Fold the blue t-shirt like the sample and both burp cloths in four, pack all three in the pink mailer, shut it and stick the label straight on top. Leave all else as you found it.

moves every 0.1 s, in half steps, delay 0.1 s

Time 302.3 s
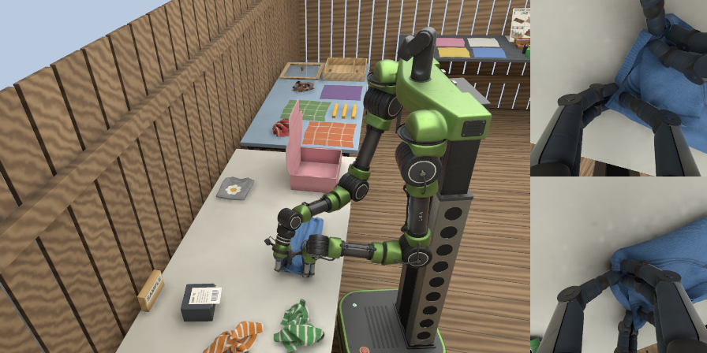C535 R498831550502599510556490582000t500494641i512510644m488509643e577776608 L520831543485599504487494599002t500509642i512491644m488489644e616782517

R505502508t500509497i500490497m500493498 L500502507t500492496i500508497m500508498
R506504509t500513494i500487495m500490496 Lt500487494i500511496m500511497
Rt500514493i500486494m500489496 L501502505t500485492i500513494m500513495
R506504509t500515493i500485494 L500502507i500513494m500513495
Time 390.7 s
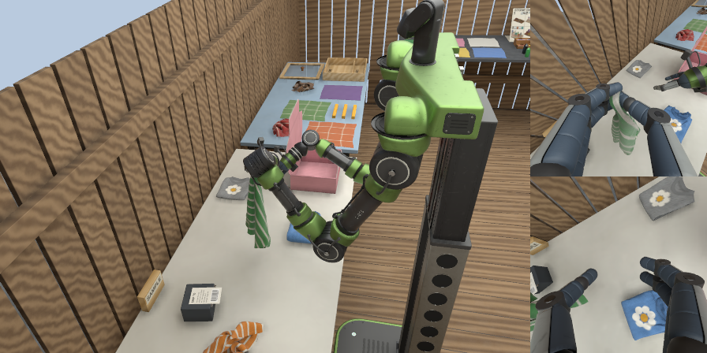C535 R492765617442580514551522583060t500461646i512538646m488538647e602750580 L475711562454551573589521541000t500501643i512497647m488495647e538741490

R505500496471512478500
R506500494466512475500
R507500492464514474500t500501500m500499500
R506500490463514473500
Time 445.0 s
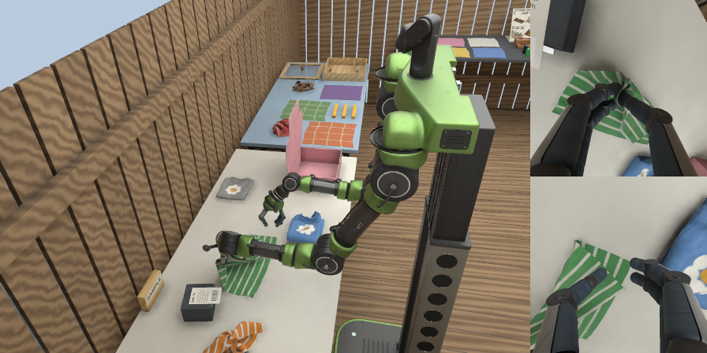C535 R487815601486599504596512524032t500475645i512524647m488524647e595760582 L437807542479596520473474593000t500505645i512495647m488498646e535750486

L459528529494474513500
L461532530496476514500
L462536528497476512500
L465538528499478513500
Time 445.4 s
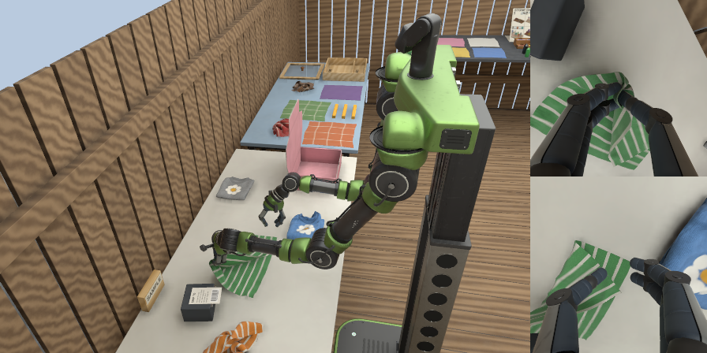C535 R487815601486599504596512524032t500475645i512524647m488524647e595760582 L429813546470594514462475589000t500505645i512495647m488498646e532747491

L470536522498480511500
L478530517499486509500
L488516509499490506500
hold
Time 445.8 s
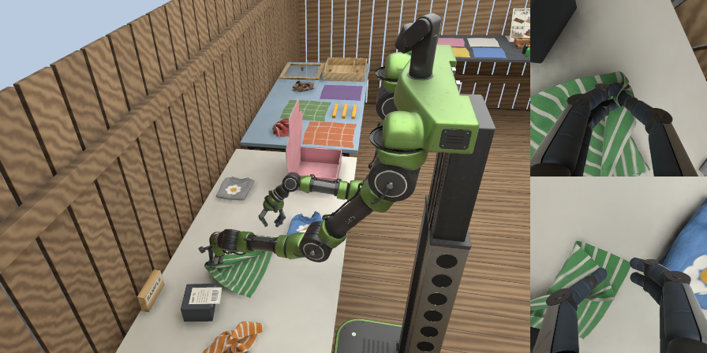C535 R487815601486599504596512524032t500475645i512524647m488524647e595760582 L425818550464593510455473585000t500504645i512495647m488498646e528744495

hold
hold
hold
hold
hold
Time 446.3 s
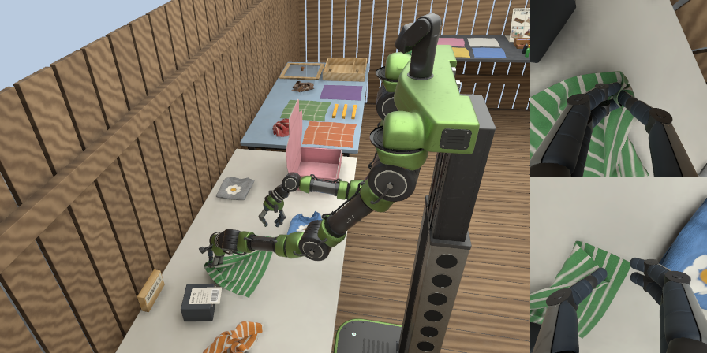C535 R487815601486599504596512524032t500475645i512524647m488524647e595760582 L424819550464593509454473585000t500504645i512495647m488498646e528744495

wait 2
L503496499t500476485m500518490
L503494499t500487492i500511493m500507495
L503492499t500510499i500490499m500487500
L501490498t500522501i500480500m500472501
L501490498t500523501i500474500m500473501
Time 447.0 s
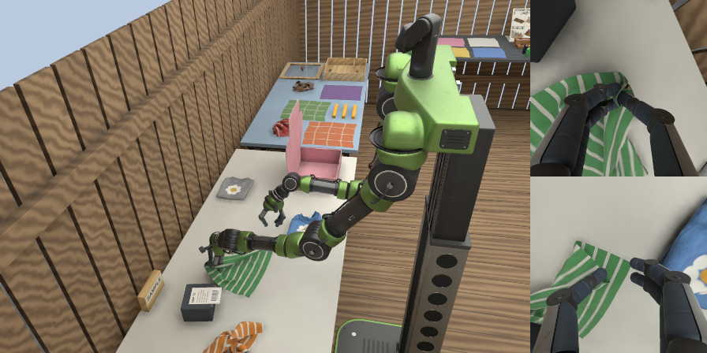C535 R487815601486599504596512524032t500475645i512524647m488524647e595760582 L425818550464593509454473585007t500512644i512488646m488488646e528744495

Rt500496500i500504500m500504500 L504490498t500521501m500479501
R501498498498502499500t500493500i500507500m500507500 L511484493500498496500t500511500i500490500m500491500
R498498496499506497500 L522476483501492491500t500505500m500497500
R495500492499510495500 L535464470501486487500
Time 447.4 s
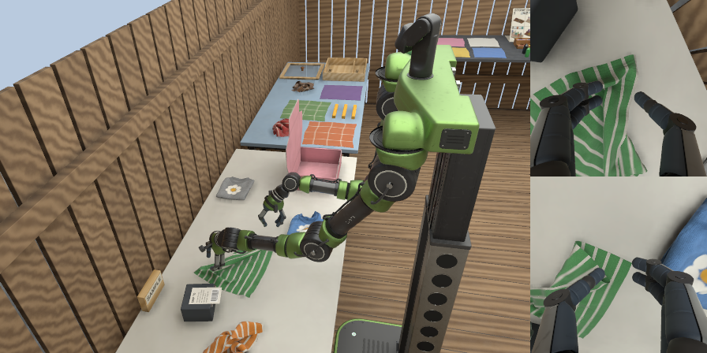C535 R487815601487599503597512523043t500469646i512529647m488529647e595760582 L426816549465593509453474584046t500532645i512469647m488469647e530745494

R493500489497512493500 L548458459500482481500
R493500489495512492500 L556460454500478477500
R493500489495514492500 L561468453500478477500
R493502489498512492500 L561482453500476477500
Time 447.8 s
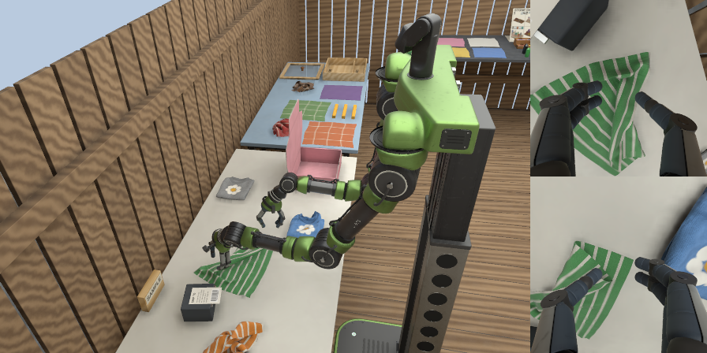C535 R485815600491600502598508516045t500468646i512531647m488530647e592759582 L434810542475597506441480578046t500532645i512469647m488469647e537750490

R493504489498510492500 L563492454498476480500
R494504487499508495500 L565502455497476482500
R496504488498508496500 L567508454499478483500
R496504488498506496500 L567514454499478483500
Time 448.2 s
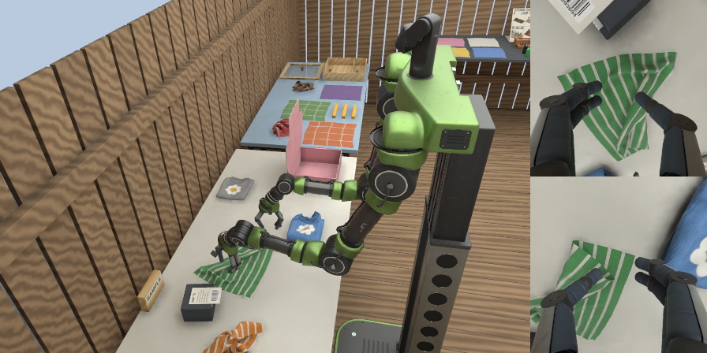C535 R484816598495600501599504510046t500468646i512531647m488530647e590759582 L445809535485599503429487569046t500532645i512469647m488469647e545754486

R496504488499506495500 L567518454499478483500
R496506488499506495500 L569526455498476485500
R495506490499506495500 L568534457496478484500
R496506491498506496500 L561536462497480486500
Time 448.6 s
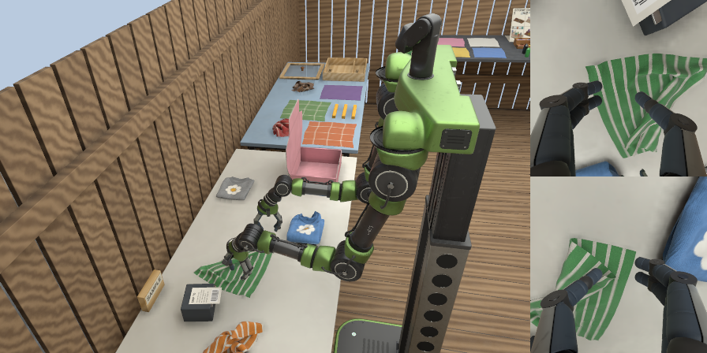C535 R483817596499600500600501507046t500468646i512531647m488530647e587759582 L457813528494600501420495559046t500532645i512469647m488469647e553757482

R498504492499504497500 L548532471497486489500
L529520483500490493500
L515510490
hold
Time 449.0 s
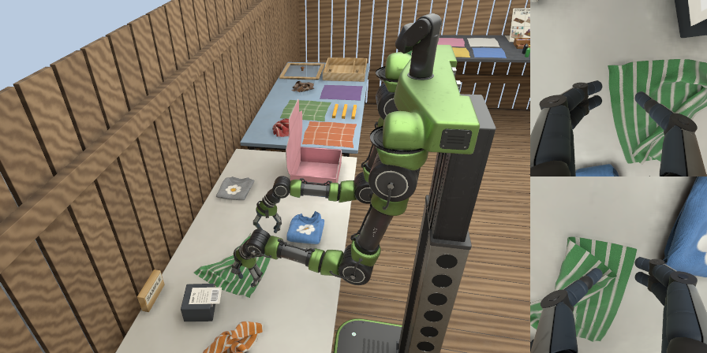C535 R483818595500600500600500505046t500468646i512531647m488530647e586759582 L463818524499600500416499554046t500532645i512469647m488469647e557758480

hold
hold
R500504500 L496506500
R499512502 L490512501
R498522503 L483522501
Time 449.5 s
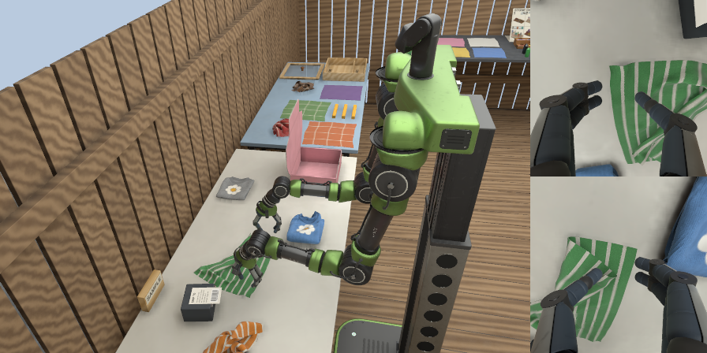C535 R483818595500600500600500505046t500468646i512531647m488530647e586759582 L463818524500600500416500554046t500532645i512469647m488469647e557758480

R497532505 L478530501
R496536502 L481536500
R499540502 L487540499
R500542500 L493540500
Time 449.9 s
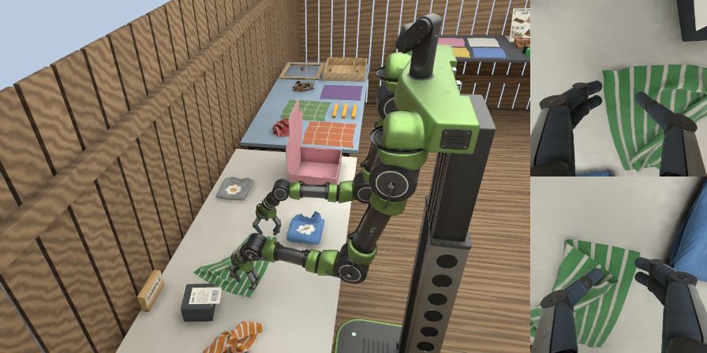C535 R482823596500600500600500505046t500468646i512531647m488530647e585758583 L459823524500600500416500554046t500532645i512469647m488469647e554757482

R502542501 L498542499
R503536499 L500536500
R503528499 L501528498
R501518498 L503518499
